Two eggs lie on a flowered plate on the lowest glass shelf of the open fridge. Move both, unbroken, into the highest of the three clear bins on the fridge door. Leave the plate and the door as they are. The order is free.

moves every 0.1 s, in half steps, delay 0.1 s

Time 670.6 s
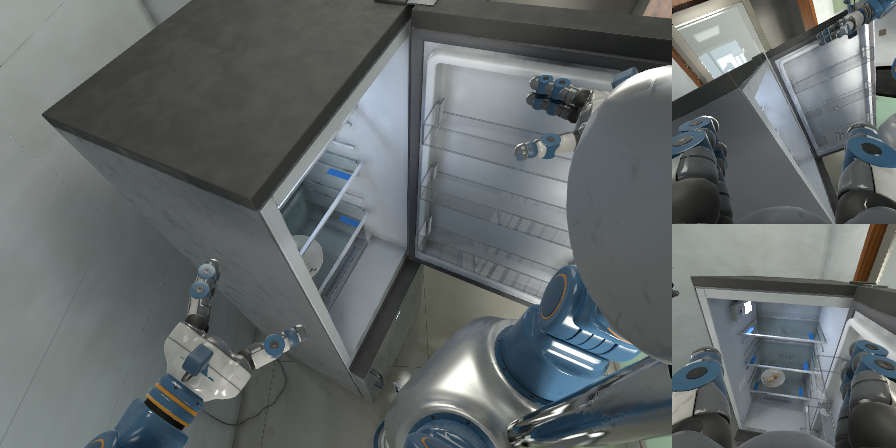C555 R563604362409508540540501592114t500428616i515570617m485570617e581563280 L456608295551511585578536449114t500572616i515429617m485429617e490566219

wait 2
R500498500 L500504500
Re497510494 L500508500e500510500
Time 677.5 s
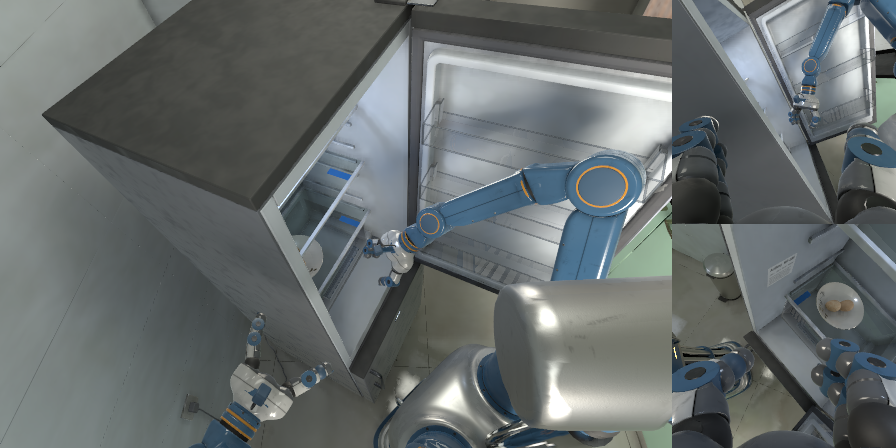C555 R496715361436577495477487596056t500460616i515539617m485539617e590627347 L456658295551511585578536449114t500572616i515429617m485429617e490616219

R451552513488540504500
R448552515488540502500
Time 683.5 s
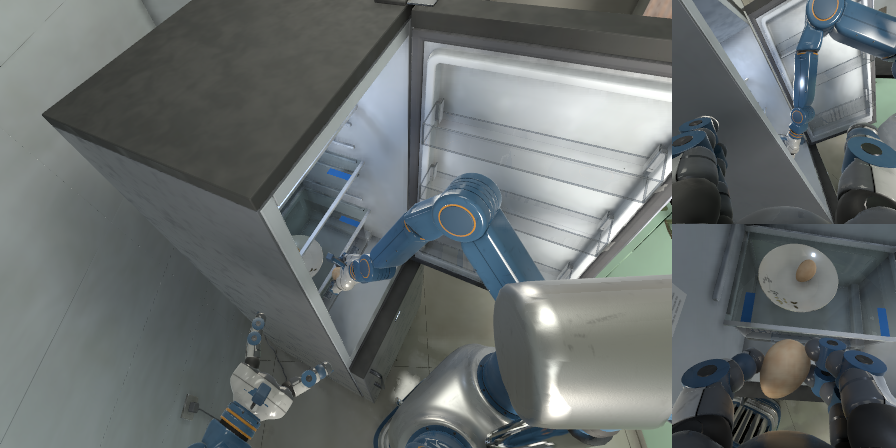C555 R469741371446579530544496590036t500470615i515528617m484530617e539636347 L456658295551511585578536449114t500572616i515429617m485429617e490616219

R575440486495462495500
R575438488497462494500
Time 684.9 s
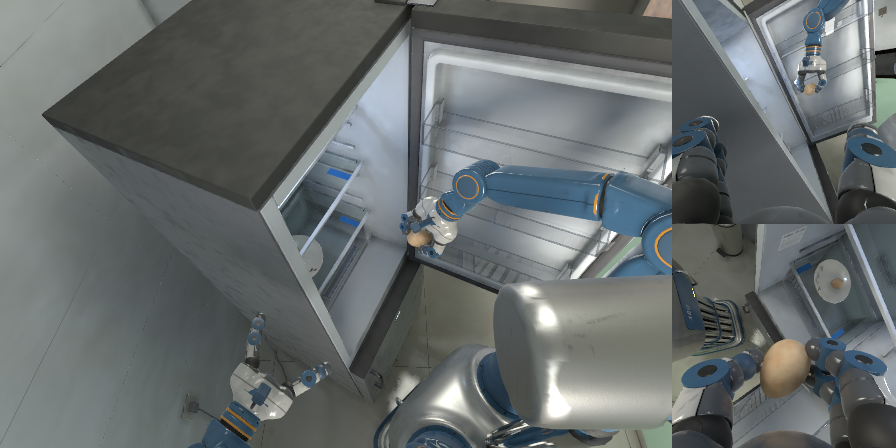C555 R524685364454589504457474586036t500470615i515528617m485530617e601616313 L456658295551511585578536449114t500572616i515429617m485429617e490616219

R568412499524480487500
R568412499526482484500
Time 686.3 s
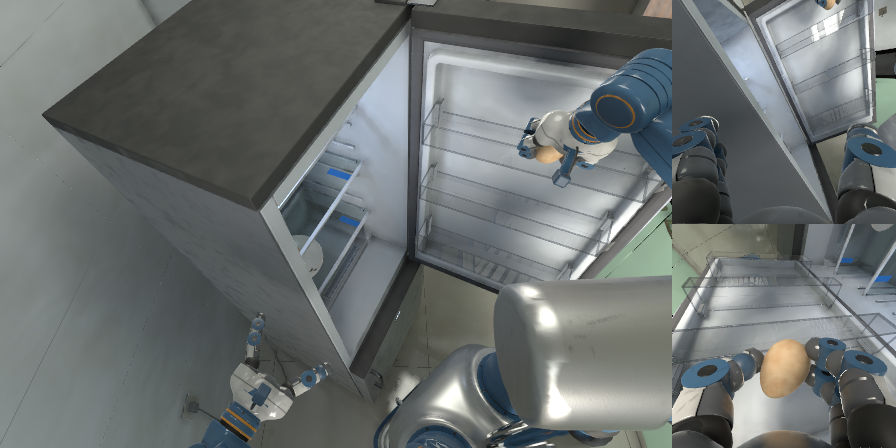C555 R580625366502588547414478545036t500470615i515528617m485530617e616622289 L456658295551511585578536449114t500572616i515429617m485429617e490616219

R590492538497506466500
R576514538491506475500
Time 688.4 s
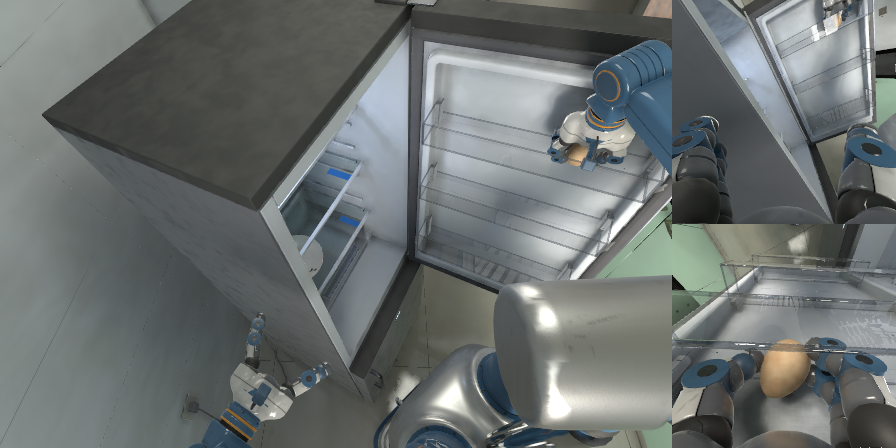C555 R601645378513597522414500551036t500470615i515528617m485530617e613620297 L456658295551511585578536449114t500572616i515429617m485429617e490616219

R506502497i500501500m500501500
R506500497t500498500i500502500m500502500
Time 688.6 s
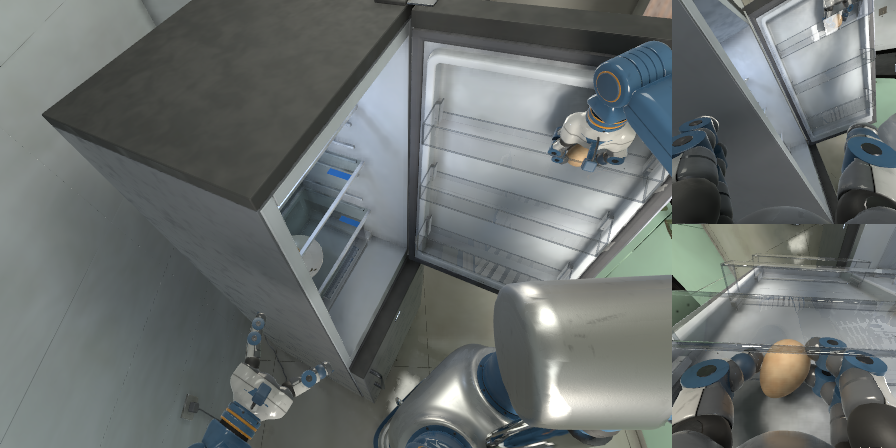C555 R601645378513597522414500551037t500469616i516528617m484530617e614620296 L456658295551511585578536449114t500572616i515429617m485429617e490616219

R505498495t500498500i500503500m500503500
R505498495t500497500i500504500m500503500
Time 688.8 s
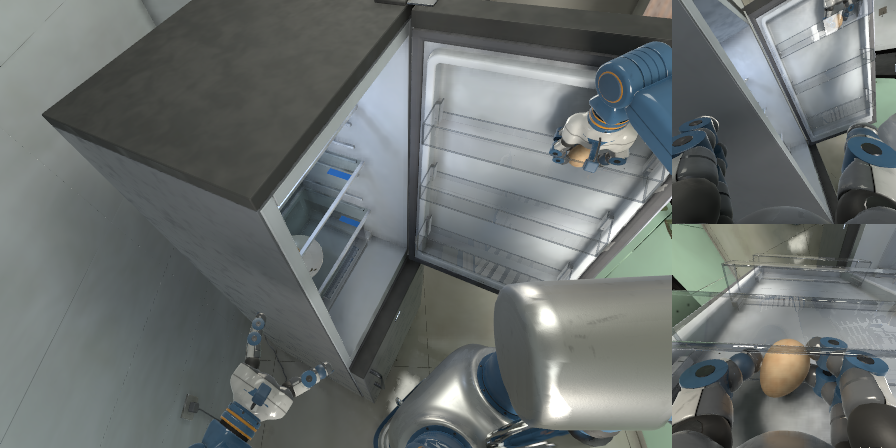C555 R602645378513597523414500551039t500468616i516529617m484532617e614620296 L456658295551511585578536449114t500572616i515429617m485429617e490616219

R507500495t500491500i499509500m500509500
R508498497t500491500i499509500m500508500
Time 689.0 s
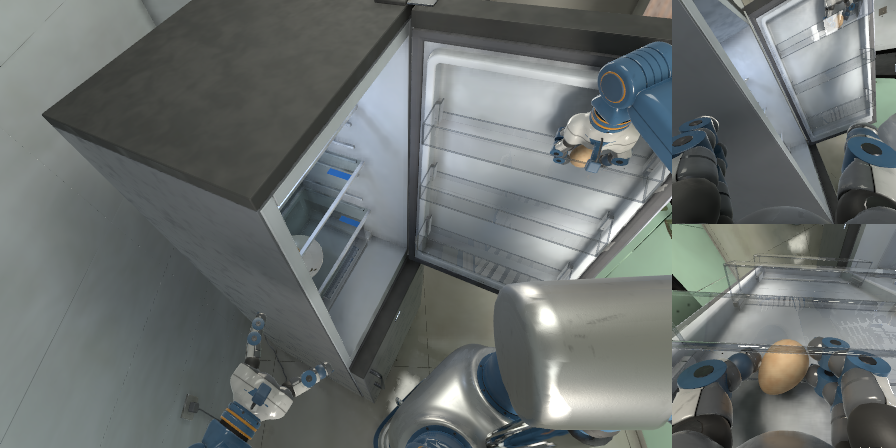C555 R602645377513597523414500551043t500467616i516532617m484533617e614620295 L456658295551511585578536449114t500572616i515429617m485429617e490616219

R503484496504498497500
R501468492509498495500i500505500
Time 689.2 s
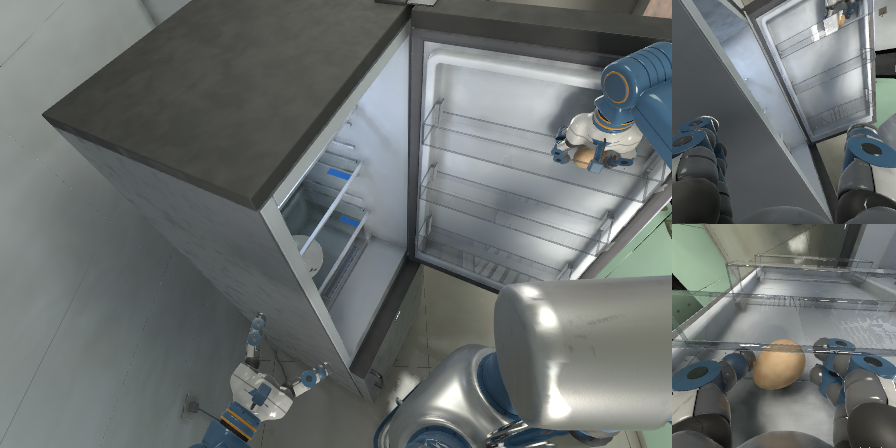C555 R603645377513596523414500551054t500461616i515537617m484538617e614620295 L456658295551511585578536449114t500572616i515429617m485429617e490616219

R498450488515500492500
R496438488519500489500
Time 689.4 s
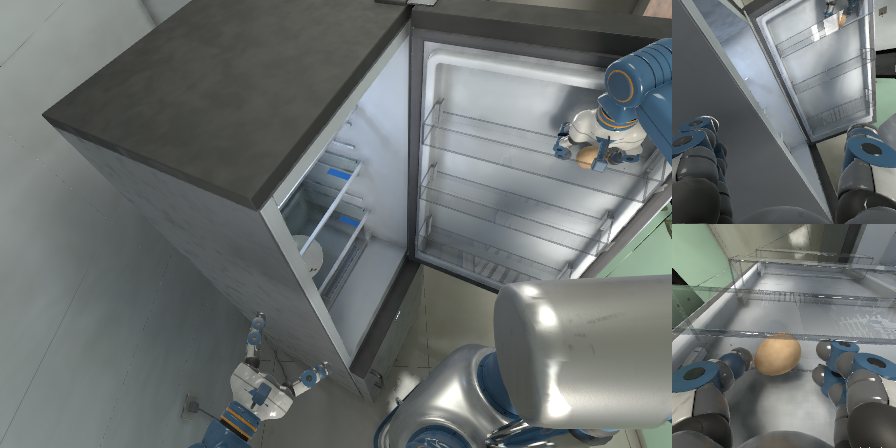C555 R603640376516595527413500550058t500459616i515539617m484540617e615621294 L456658295551511585578536449114t500572616i515429617m485429617e490616219

R494434489520500487500
R495440491518500487500
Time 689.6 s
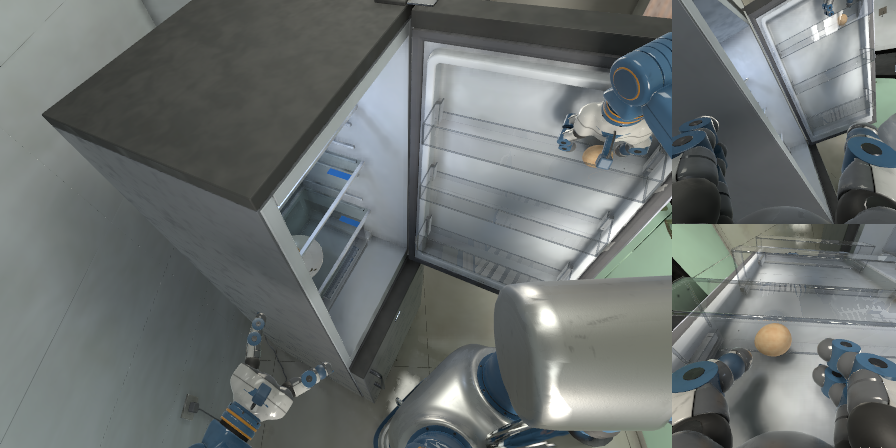C555 R603633374520592534413500550059t500458616i515540617m484540617e615621293 L456658295551511585578536449114t500572616i515429617m485429617e490616219

R495462495511500492500
hold
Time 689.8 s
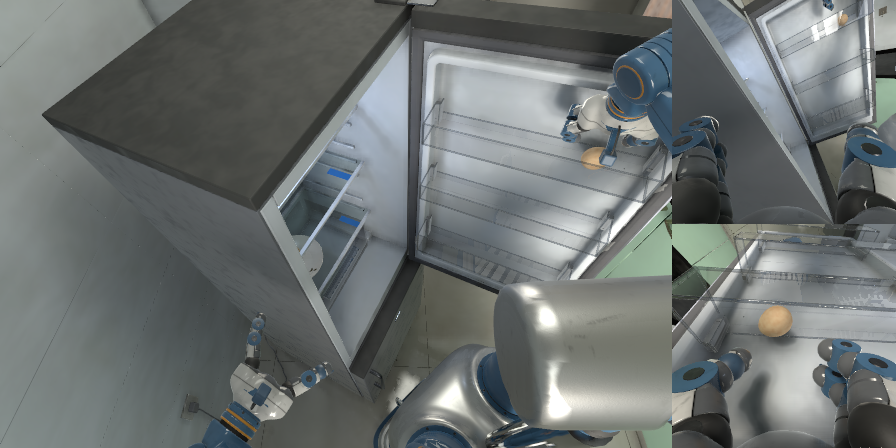C555 R602627373523589540413500550059t500458616i515540617m484541617e614621291 L456658295551511585578536449114t500572616i515429617m485429617e490616219

hold
hold
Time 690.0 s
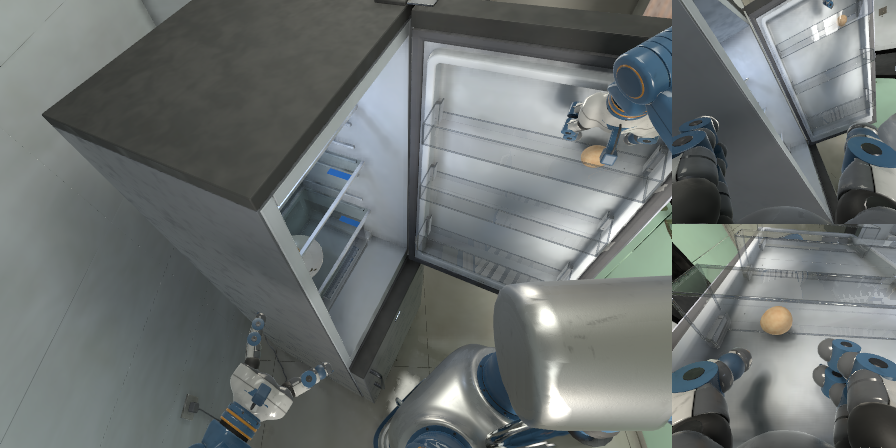C555 R602627373524588541413500550059t500458616i515540617m484541617e614620291 L456658295551511585578536449114t500572616i515429617m485429617e490616219

hold
hold
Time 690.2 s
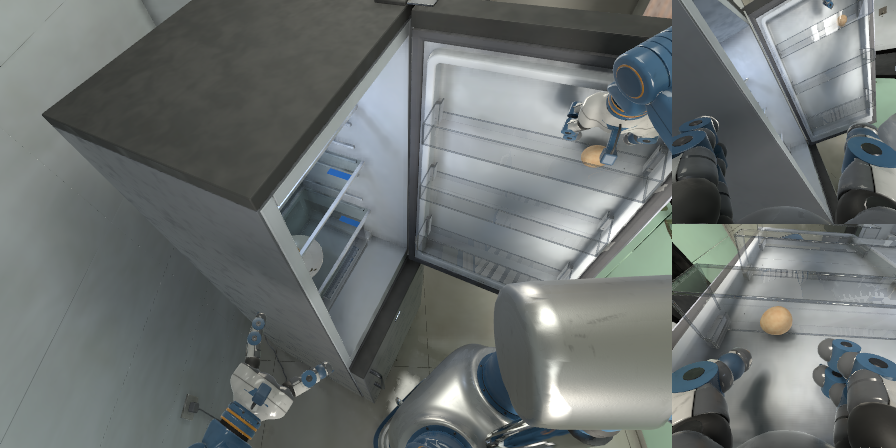C555 R602627373524588540413500550059t500458616i515540617m484541617e614620291 L456658295551511585578536449114t500572616i515429617m485429617e490616219

R469498496501500510500t500501500i500499500m500499500
R434496493502498518500
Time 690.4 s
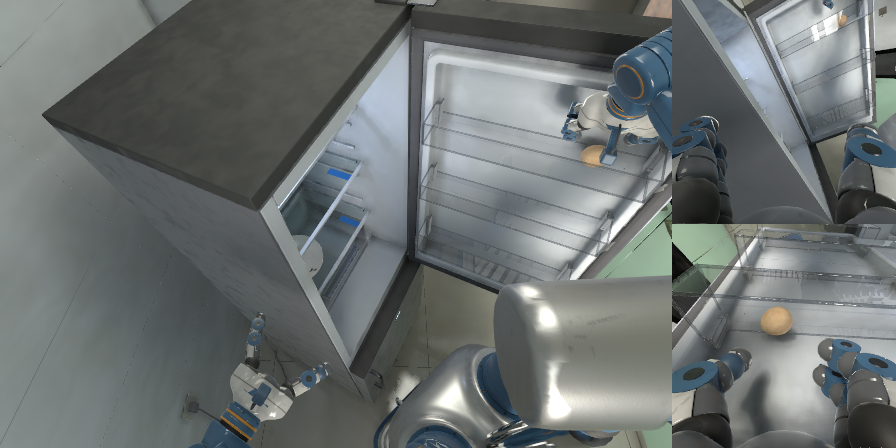C555 R601627373523588541413500550059t500458616i515540617m484541617e614620291 L456658295551511585578536449114t500572616i515429617m485429617e490616219

R411496486503498524500t500504500i500497500m500497500
R400502479502500530500t500501500i500499500m500499500
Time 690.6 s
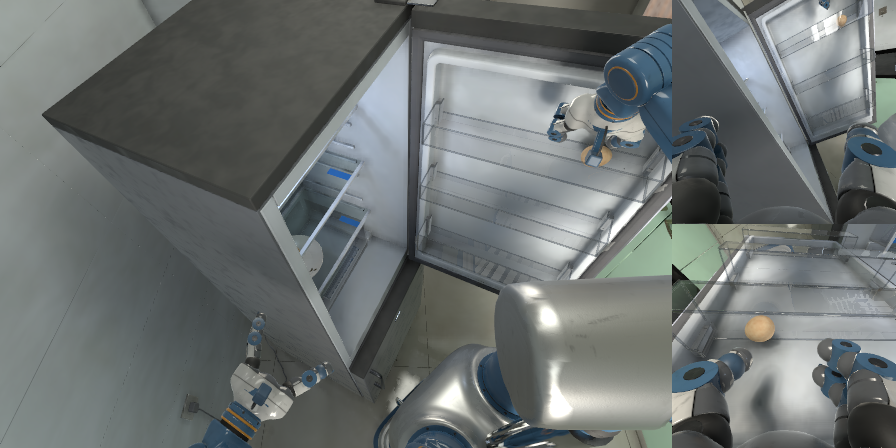C555 R593626372516589542413492549058t500459616i515540617m484540617e613620292 L456658295551512585578536449114t500572616i515429617m485429617e490616219

R398514477500502532500t500503500i500497500m500497500
R400524479496502533500t500499500i500499500m500499500
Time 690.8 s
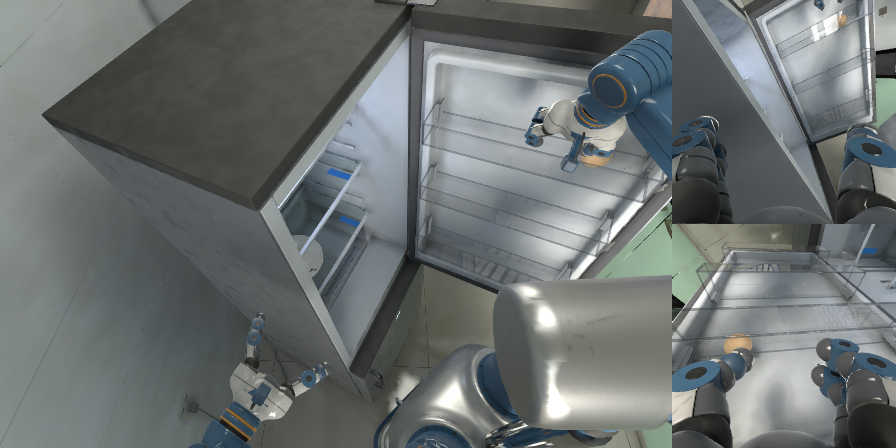C555 R581627370506590542415482550056t500460616i515539617m484539617e613620292 L456658295551511585578536449114t500572616i515429617m485429617e490616219

R403538485494504533500
R404550493492504531500t500499500i500501500
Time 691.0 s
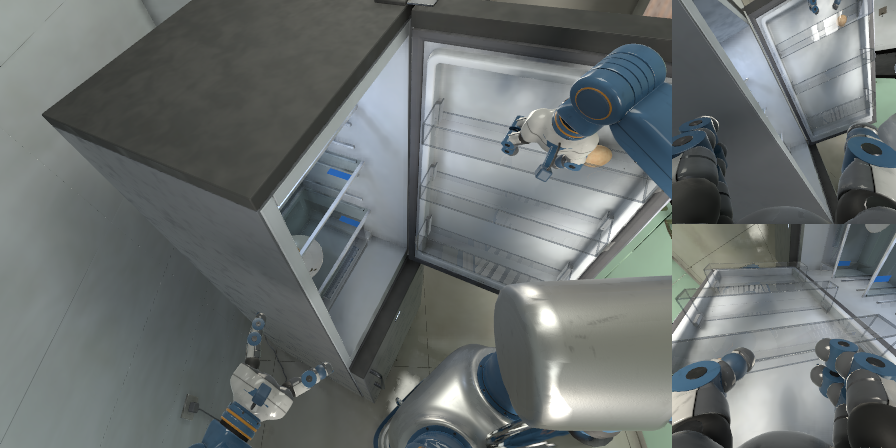C555 R571630368495591541419473551055t500461616i515538617m484538617e613620292 L456658295551511585578536449114t500572616i515429617m485429617e490616219

R409560496488506530500
R415566499486508528500
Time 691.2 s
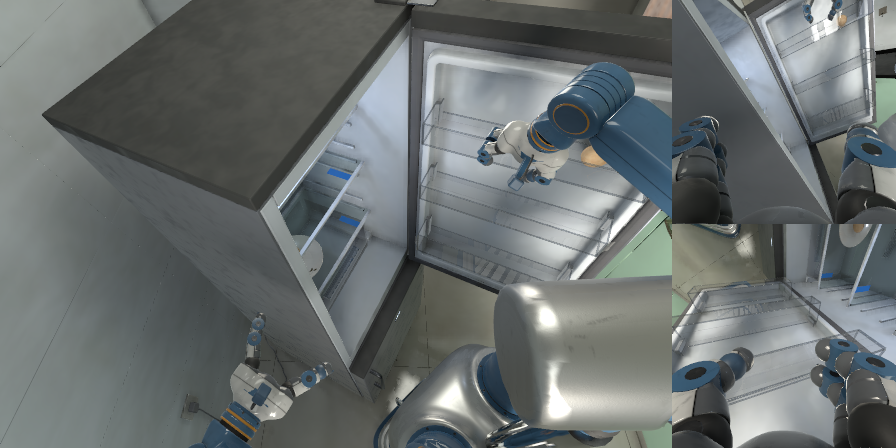C555 R560636367486591538423465554055t500460616i515538617m484538617e613620293 L456658295551511585578536449114t500572616i515429617m485429617e490616219

R420572503485510524500
R422576504485510522500
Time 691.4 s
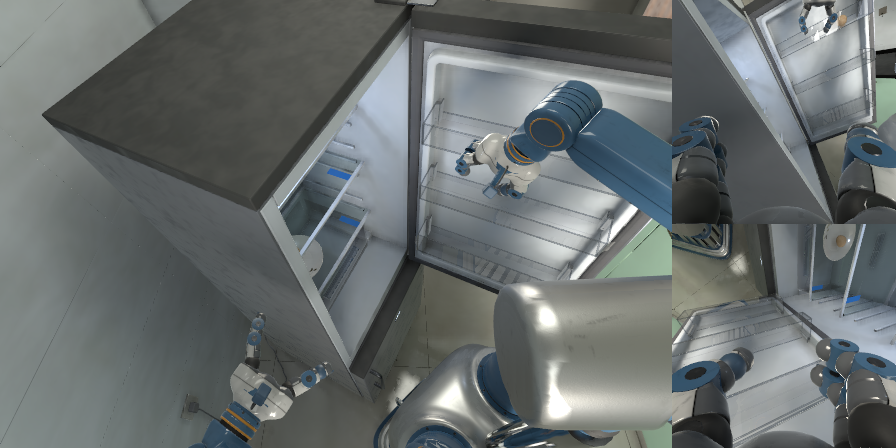C555 R551643367478591534429461558056t500460616i515539617m484538617e612619294 L456658295551512585578536449114t500572616i515429617m485429617e490616219

R426578506483512521500
R428580508480514519500
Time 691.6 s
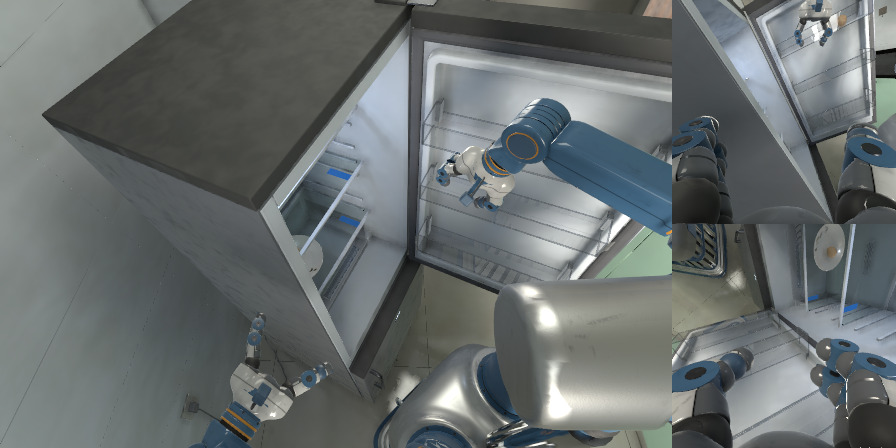C555 R542652368473592530434460564056t500460616i515539617m484538617e610618297 L456658295551511585578536449114t500572616i515429617m485429617e490616219

R431582509480514517500
R431584509480514515500
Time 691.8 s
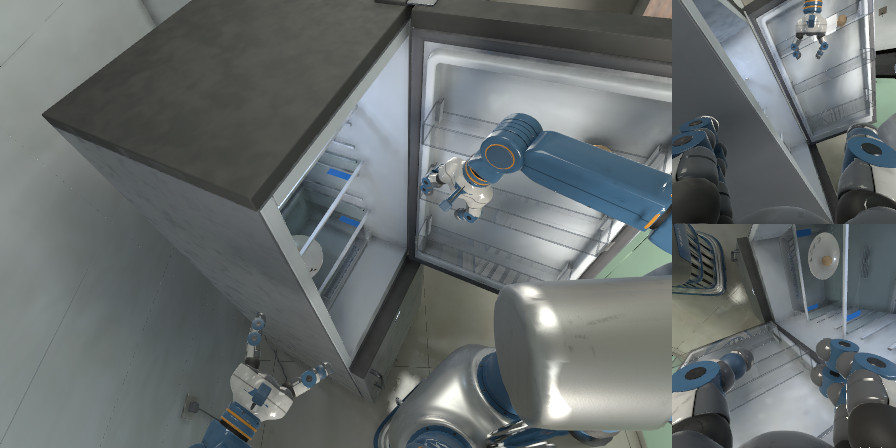C555 R535661369468592524441461570056t500460616i515539617m484538617e608617301 L456658295551511585578536449114t500572616i515429617m485429617e490616219

R433586509480516513500
R433586509482518513500
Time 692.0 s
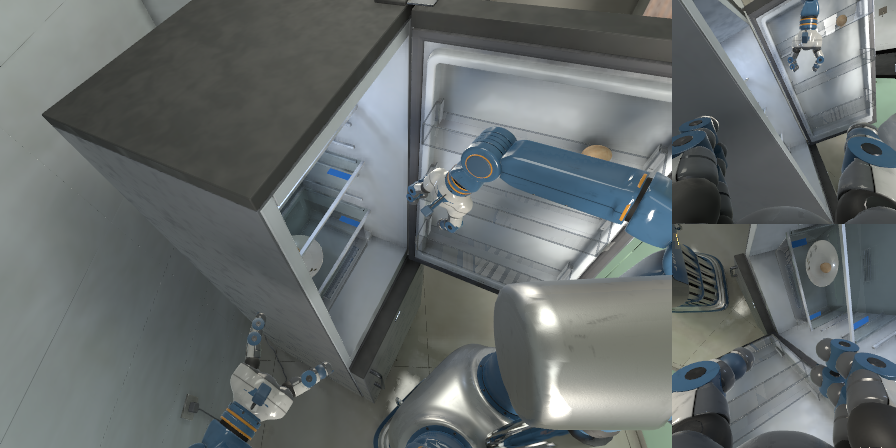C555 R527670370465592519447464576056t500460616i515539617m484538617e604616306 L456658295551511585578536449114t500572616i515429617m485429617e490616219

R435586509481518511500
R434586507481520511500
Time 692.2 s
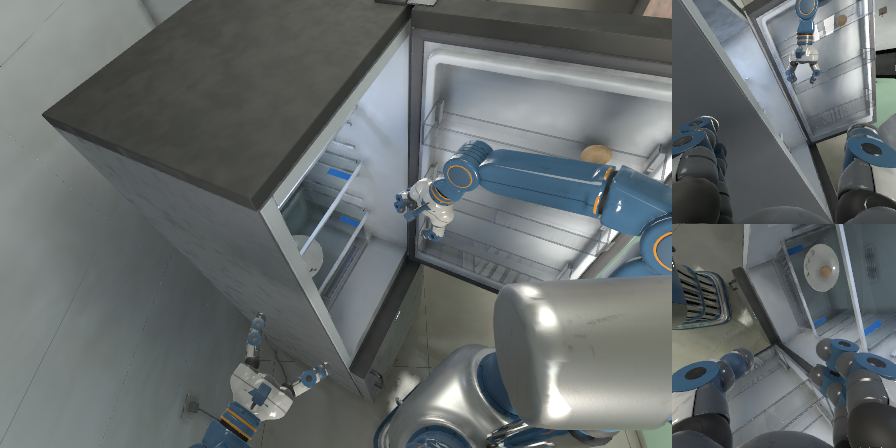C555 R520679371462591515453467582056t500460616i515539617m484538617e600615312 L456658295551511585578536449114t500572616i515429617m485429617e490616219

R435586509483520508500
R435588509485522508500
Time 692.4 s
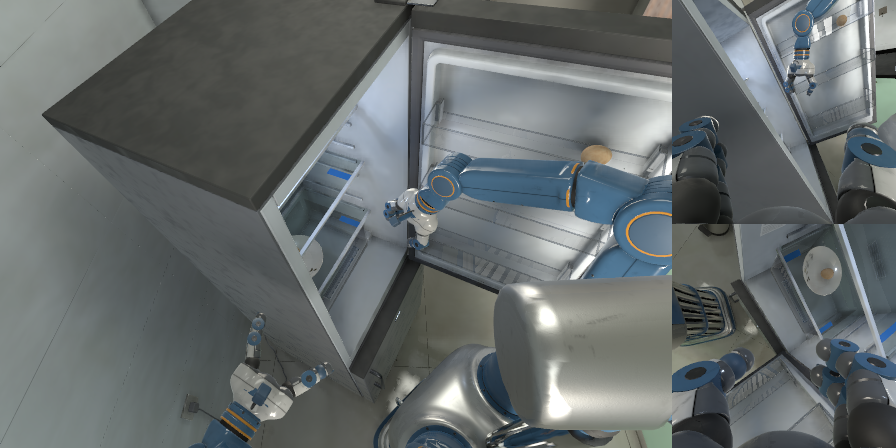C555 R512688372460591511461472588056t500460616i515539617m484538617e594616319 L456658295551511585578536449114t500572616i515429617m485429617e490616219

R435588509485524508500
R435586509485524508500
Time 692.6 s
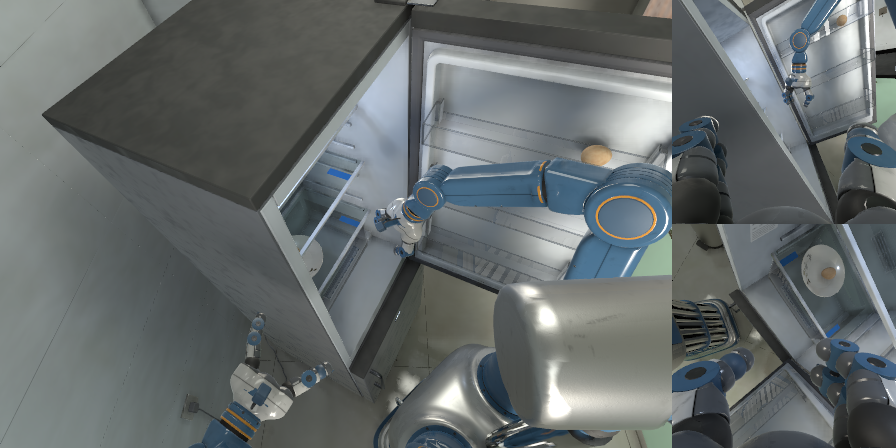C555 R505698373459591509469477592056t500460616i515539617m484538617e588617327 L456658295551511585578536449114t500572616i515429617m485429617e490616219

R435584511487524510500
R433584511491526509500
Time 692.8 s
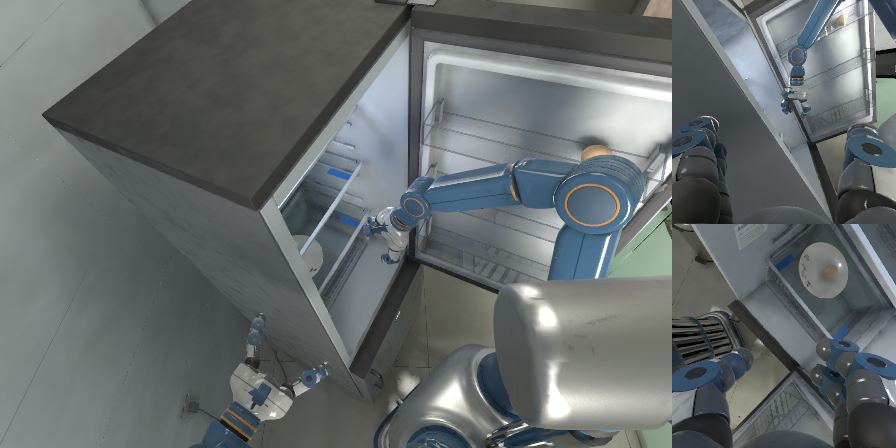C555 R498707374457590508479482596056t500460616i515539617m484538617e581619335 L456658295551511585578536449114t500572616i515429617m485429617e490616219

R431584513493526509500
R429582514495528511500
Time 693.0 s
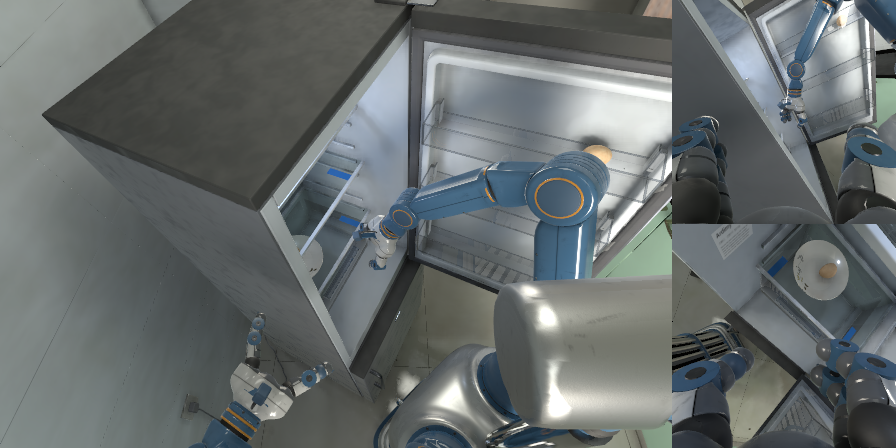C555 R490716375455589509489484598056t500460616i515539617m484538617e574622341 L456658295551512585578536449114t500572616i515429617m485429617e490616219

R429580516498528512500
R427578516500530512500
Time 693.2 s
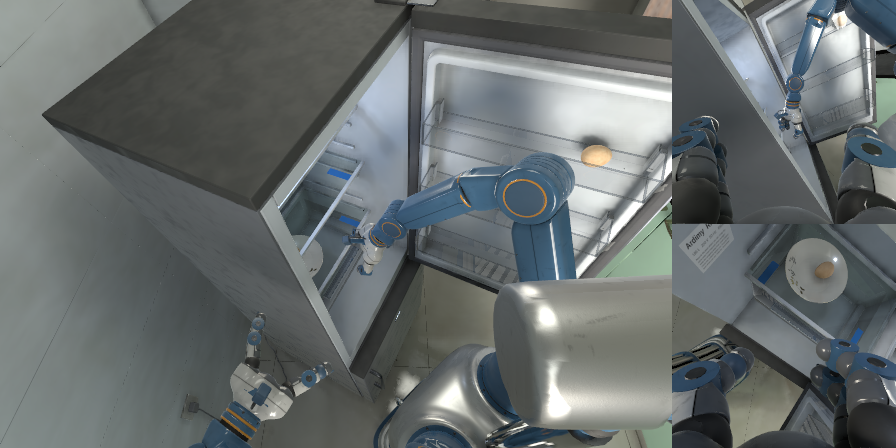C555 R482725377452587512500486599056t500460616i515539617m484538617e564626345 L456658295551512585578536449114t500572616i515429617m485429617e490616219

R424576520504530514500
R423572525508530517500
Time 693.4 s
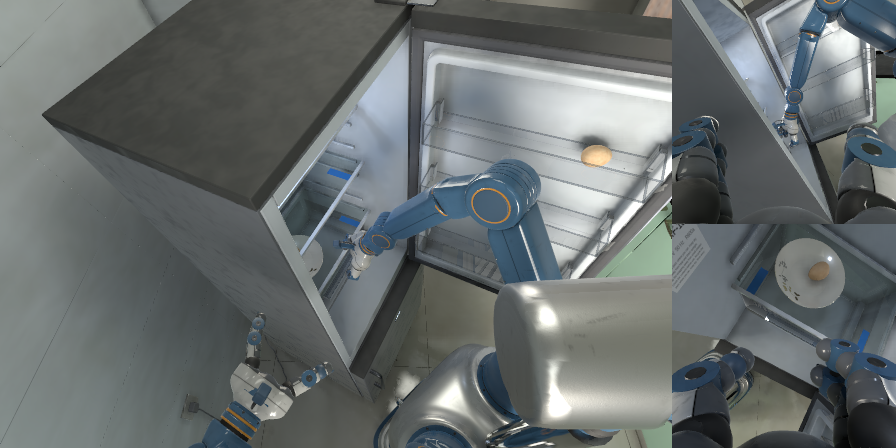C555 R474734378450585517512487598056t500460616i515539617m484538617e553630347 L456658295551512585578536449114t500572616i515429617m485429617e490616219

R423566528513530518500
R421560531515530518500
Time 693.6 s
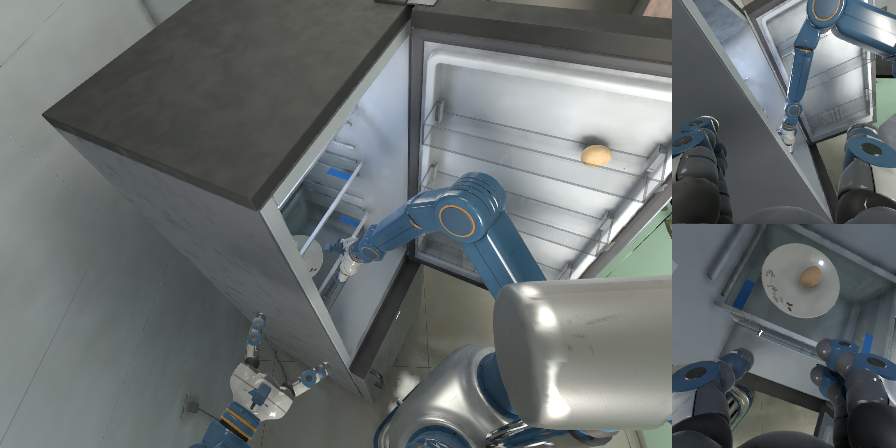C555 R466742381447581525523485596056t500460616i515539617m484538617e540635346 L456658295551512585578536449114t500572616i515429617m485429617e490616219

R420552535517530520500
R420548539517528520500
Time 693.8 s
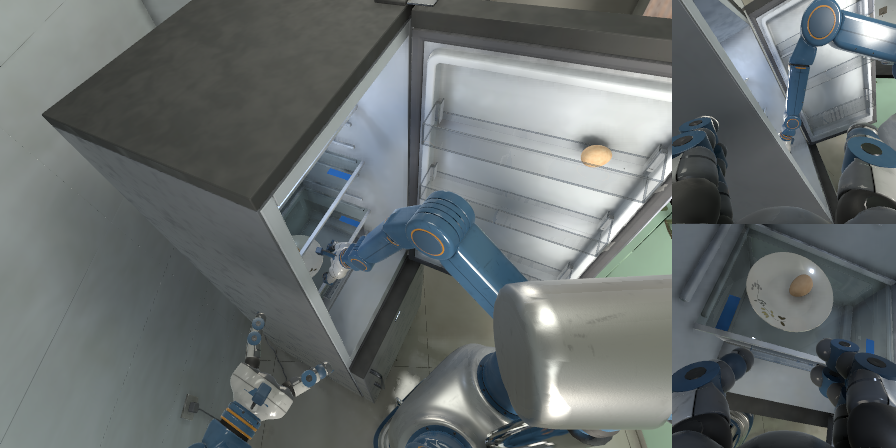C555 R457748385445576535535483592056t500460616i515539617m484538617e527642342 L456658295551512585578536449114t500572616i515429617m485429617e490616219

R421546543517526522500
R422542547517524522500
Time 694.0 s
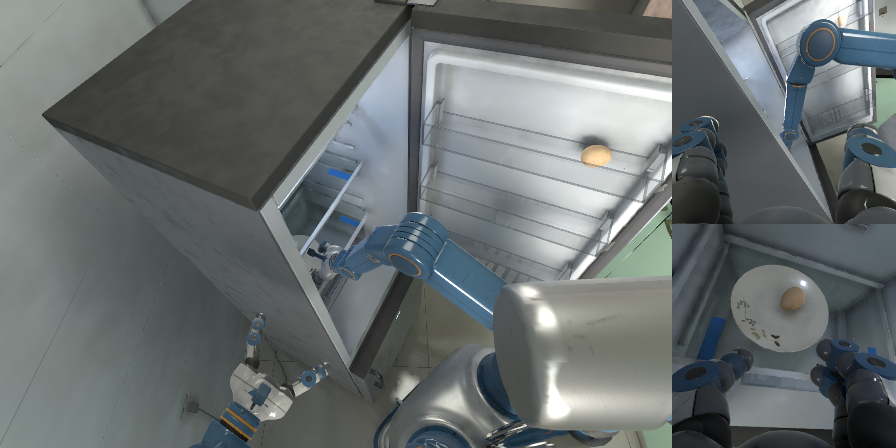C555 R448753389444570545546481587056t500460616i515539617m484538617e516650337 L456658295551511585578536449114t500572616i515429617m485429617e490616219

R431536544517520518500
R446528535512514513500
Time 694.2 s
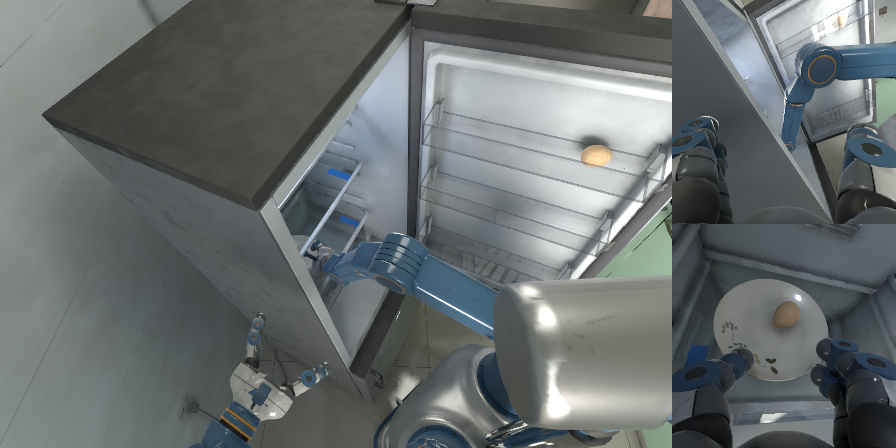C555 R440758394443562554555480581056t500460616i515539617m484538617e508660334 L456658295551512585578536449114t500572616i515429617m485429617e490616219

R470516520507506507500
hold
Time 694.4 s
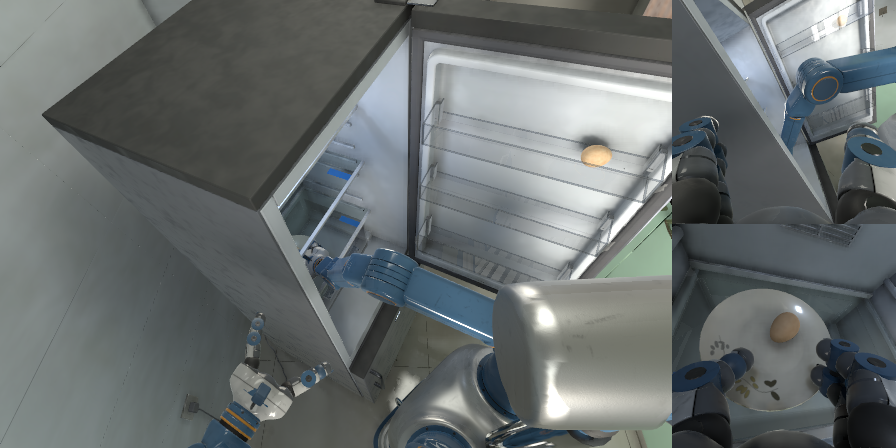C555 R435761397443559558559479578056t500460616i515539617m484538617e503669331 L456658295551511585578536449114t500572616i515429617m485429617e490616219

hold
hold
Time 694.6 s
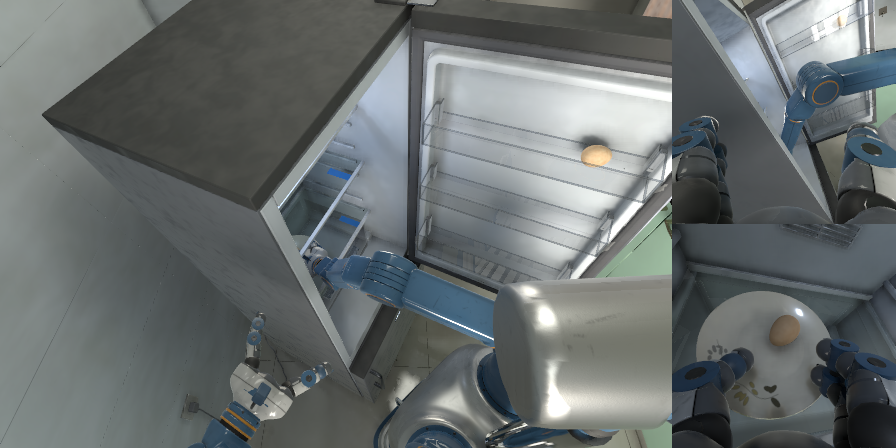C555 R435761398443558558559479578056t500460616i515539617m484538617e502671331 L456658295551512585578536449114t500572616i515429617m485429617e490616219

R484514518502496500500
R468530535502494500500
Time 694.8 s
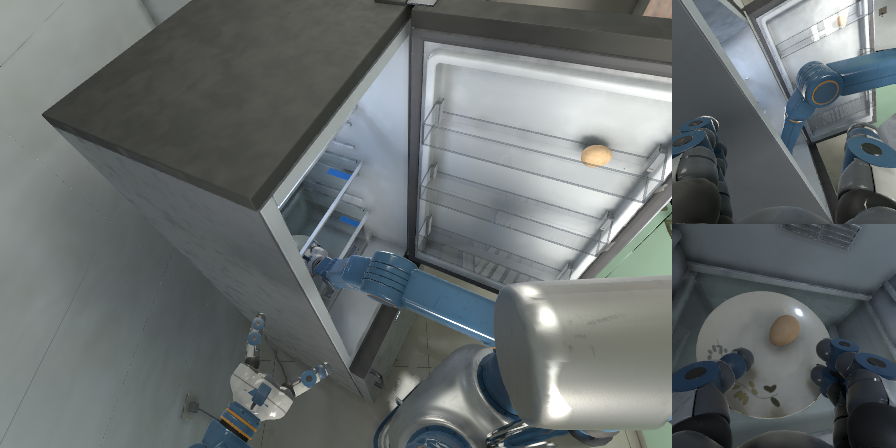C555 R434761398443557558559479578056t500460616i515539617m484538617e502671331 L456658295551511585578536449114t500572616i515429617m485429617e490616219

R465536541500494500500
R465534537500494500500
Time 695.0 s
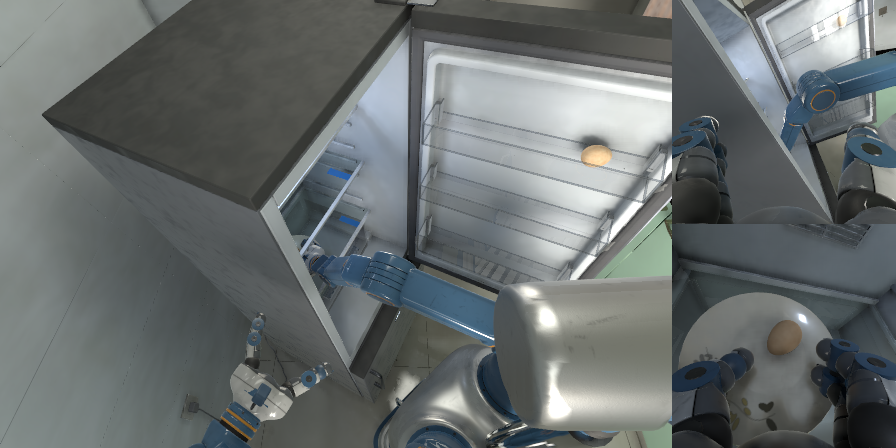C555 R430765402442557557557478579056t500460616i515539617m484538617e502677334 L456658295551512585578536449114t500572616i515429617m485429617e490616219

R468530533
R473524528
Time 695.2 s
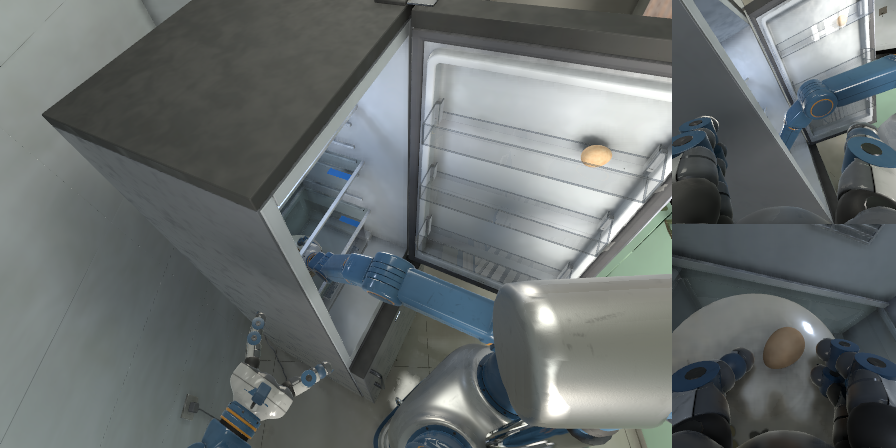C555 R426769406441558556555478581056t500460616i515539617m484538617e502684337 L456658295551512585578536449114t500572616i515429617m485429617e490616219

R481518523500498502500
R486514514t500503500i500498500m500498500
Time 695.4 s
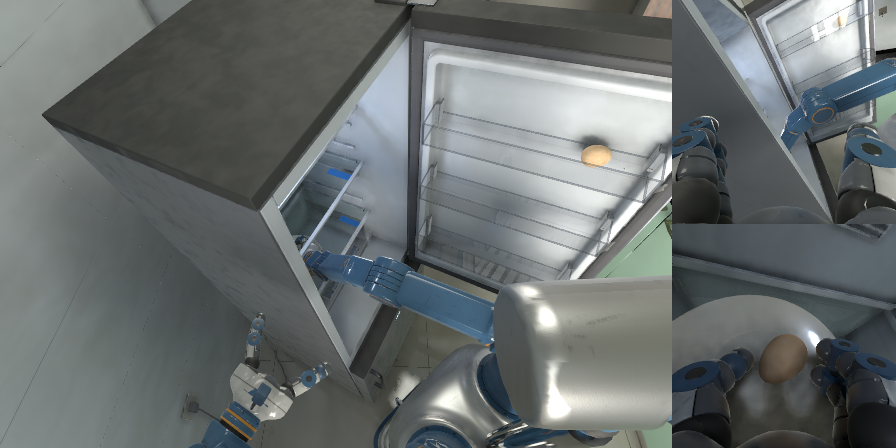C555 R423772409440557556555478581056t500460616i515539617m484538617e502691339 L456658295551511585578536449114t500572616i515429617m485429617e490616219

R493508507t500508500i500492500m500492500
R496502503t500512500i500488500m500489500
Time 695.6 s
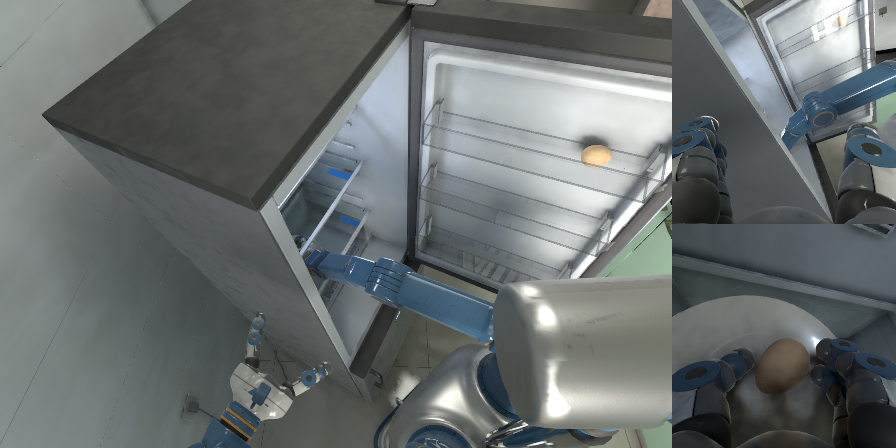C555 R422773411440557556554479581054t500461616i515538617m484537617e503696340 L456658295551512585578536449114t500572616i515429617m485429617e490616219

Rt500512500i500488500m500488500
Rt500512500i500488500m500488500
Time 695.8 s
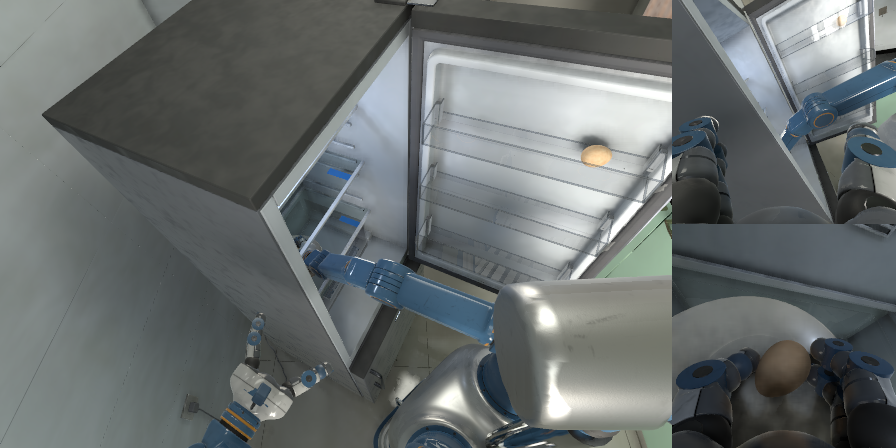C555 R422773411440557556554479581041t500468616i515532617m484531617e503697340 L456658295551511585578536449114t500572616i515429617m485429617e490616219

Rt500500499i500500499m501500500
Rt500501498i500499498m500499498
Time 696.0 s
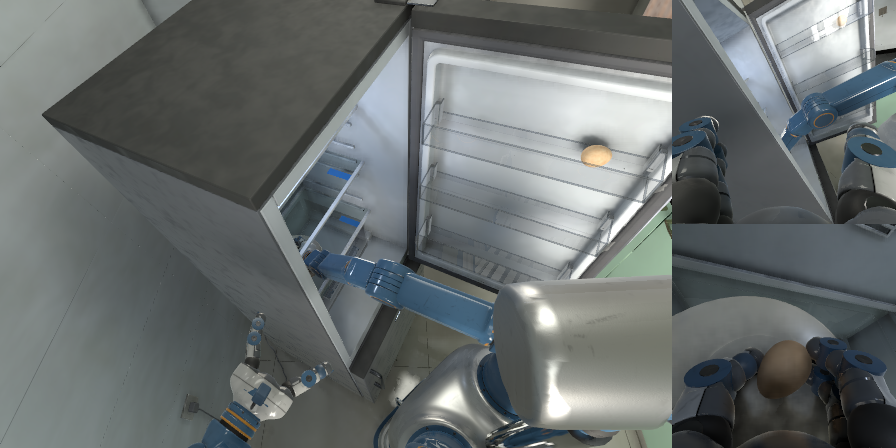C555 R422773411440557556555479581036t500470617i516529618m484529619e503697340 L456658295551511585578536449114t500572616i515429617m485429617e490616219

Rt500504497i499497497m500497497
hold
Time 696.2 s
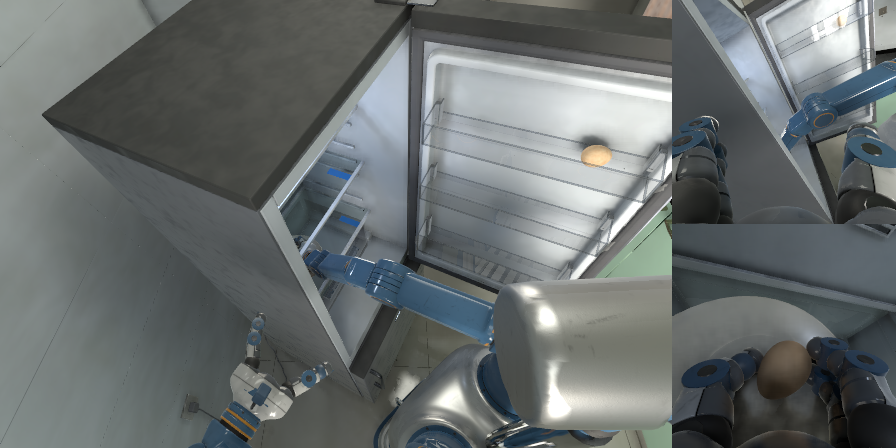C555 R422773411440557556554479581038t500469616i516530617m484530617e503697340 L456658295551511585578536449114t500572616i515429617m485429617e490616219

Rt500506498i499496499m501495498
Rm501496499
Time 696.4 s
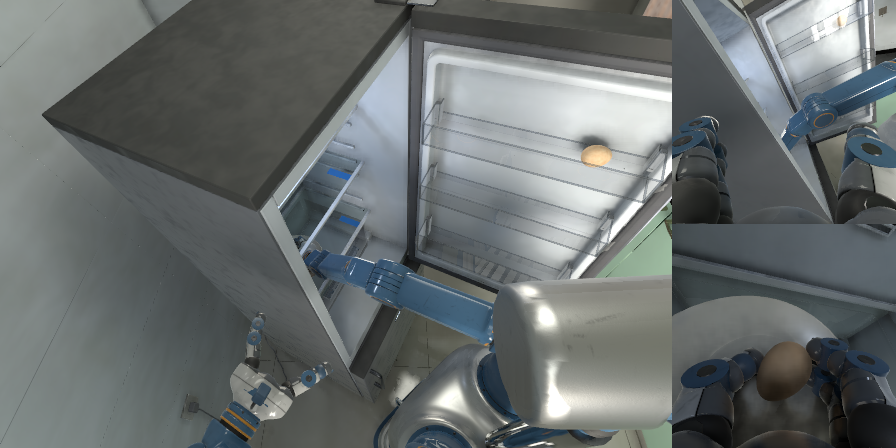C555 R422773411440557556555479581036t500470615i515529616m484529617e503697340 L456658295551511585578536449114t500572616i515429617m485429617e490616219

R500498500
hold
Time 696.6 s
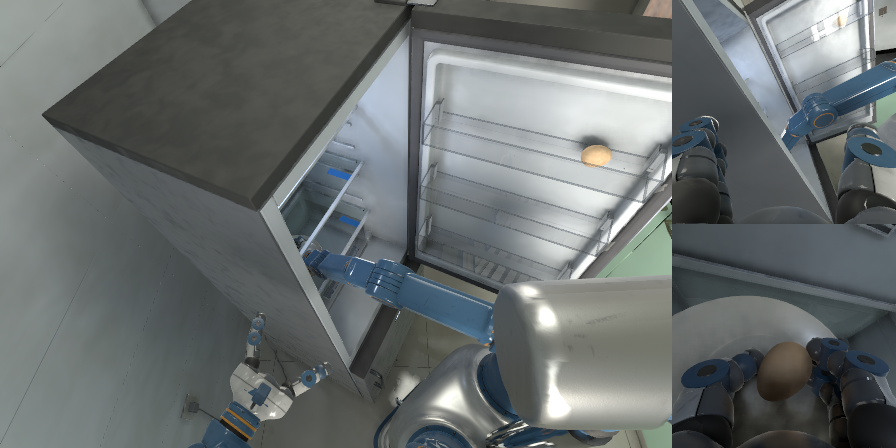C555 R422773411440557556555479581036t500471615i515529617m484529617e503697340 L456658295551511585578536449114t500572616i515429617m485429617e490616219

Rm501495499
R500496500
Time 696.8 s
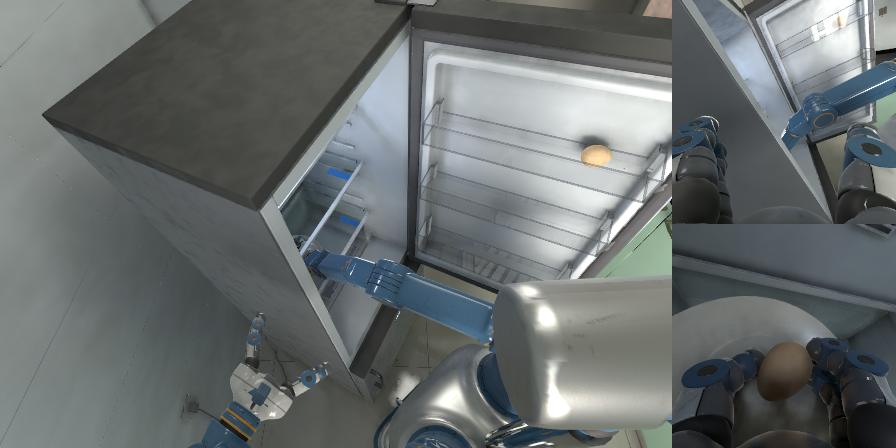C555 R422773411440557556555479581036t500471615i515530617m484530617e503697340 L456658295551511585578536449114t500572616i515429617m485429617e490616219

hold
hold
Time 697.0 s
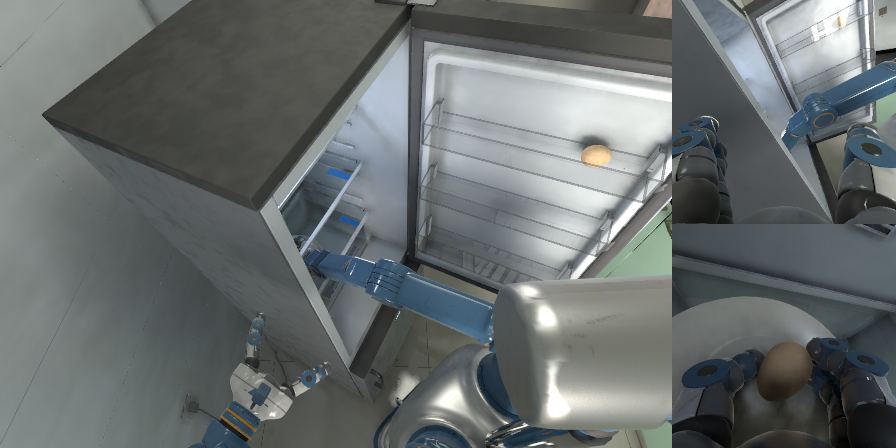C555 R422773411440557556555479581036t500471615i515530617m484529617e503697340 L456658295551511585578536449114t500572616i515429617m485429617e490616219

hold
R507488495
R513476488
